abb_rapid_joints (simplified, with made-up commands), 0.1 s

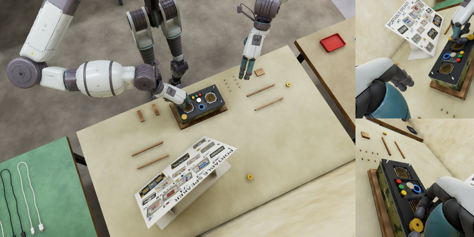R joints 45 58 -70 130 35 -52 31, 457 -95 74, 4 4 -100, 71 70 6, 13, tips 24 34 133, 27 81 135, 9 55 90. L joints 14 66 -18 138 56 -66 17, 445 243 192, 1 1 -100, -81 58 0, 119, tips 21 14 152, 29 -129 154, 6 -130 155. Torso joints 568. Base. Camera 861 -262 1185, -29 12 -95, 41 91 -1
T_ROB_R: MoveAbsJ [45.4,57.8,-69.6,130.4,35.0,-52.0,30.8], v10, fine, tool0;
T_ROB_R: g_MoveTo 13.1;
T_ROB_R: Set_thumb [24.4,34.2,132.7];
T_ROB_R: Set_index [27.3,80.8,135.4];
T_ROB_R: Set_middle [8.8,54.6,90.0];
T_ROB_L: MoveAbsJ [14.2,66.1,-17.8,138.2,56.3,-65.8,16.6], v10, fine, tool0;
T_ROB_L: g_MoveTo 119.0;
T_ROB_L: Set_thumb [20.9,14.4,151.6];
T_ROB_L: Set_index [29.4,-129.5,153.6];
T_ROB_L: Set_middle [5.7,-130.4,154.5];
Set_torso [568.1];
Set_base [0.0,0.0,0.0];

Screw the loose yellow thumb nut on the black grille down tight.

T_ROB_R: MoveAbsJ [45.4,57.7,-69.6,130.4,35.0,-52.1,30.9], v10, fine, tool0;
T_ROB_R: g_MoveTo 10.5;
T_ROB_R: Set_thumb [11.4,36.2,132.7];
T_ROB_R: Set_index [38.3,77.8,135.4];
T_ROB_R: Set_middle [8.8,54.6,90.1];
T_ROB_L: MoveAbsJ [14.3,66.1,-17.8,138.1,56.3,-65.8,16.6], v10, fine, tool0;
T_ROB_L: Set_thumb [21.0,14.8,151.8];
T_ROB_L: Set_index [29.4,-129.6,153.9];
T_ROB_L: Set_middle [5.7,-130.5,154.5];
Set_base [0.0,-0.1,0.0];
